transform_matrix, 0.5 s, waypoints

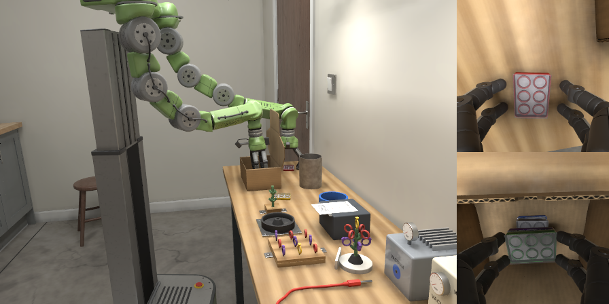R 460 74 857, 9 2 -100, -18 98 0, 66, tips 18 -43 146, 18 38 146, -18 40 146, -18 -41 147. L 592 257 814, 0 0 -100, -100 10 0, 72, tips 18 44 147, 18 -44 146, -18 -44 146, -18 44 146. Base. Camera 490 -1425 1315, -10 96 -24, 99 9 -5
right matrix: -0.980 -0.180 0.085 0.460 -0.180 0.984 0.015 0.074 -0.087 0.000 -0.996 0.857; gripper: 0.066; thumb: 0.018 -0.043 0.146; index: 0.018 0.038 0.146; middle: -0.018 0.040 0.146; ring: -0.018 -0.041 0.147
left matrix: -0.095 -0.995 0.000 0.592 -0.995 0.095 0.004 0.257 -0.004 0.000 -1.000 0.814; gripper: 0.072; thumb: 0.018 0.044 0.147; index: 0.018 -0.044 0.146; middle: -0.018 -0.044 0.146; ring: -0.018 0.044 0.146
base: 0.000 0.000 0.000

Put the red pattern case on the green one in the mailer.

right matrix: -0.980 -0.181 0.085 0.460 -0.180 0.984 0.015 0.074 -0.087 -0.001 -0.996 0.857; gripper: 0.072; thumb: 0.018 -0.047 0.146; index: 0.018 0.042 0.146; middle: -0.018 0.044 0.147; ring: -0.018 -0.045 0.147
left matrix: -0.096 -0.995 -0.003 0.591 -0.995 0.096 0.004 0.257 -0.004 0.003 -1.000 0.813; gripper: 0.033; thumb: 0.018 0.028 0.147; index: 0.018 -0.030 0.146; middle: -0.018 -0.028 0.146; ring: -0.018 0.028 0.146
